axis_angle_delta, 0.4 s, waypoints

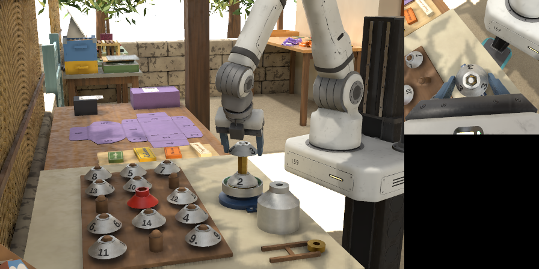R 390 -3 132, -37 -33 -87, -65 76 -1, 76. Camera 1128 961 511, -52 -81 -27, -84 54 -1

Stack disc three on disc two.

position: 0.0 0.0 -3.8; rotation: 0.42 -0.84 0.35 0.1; gripper: 6.6
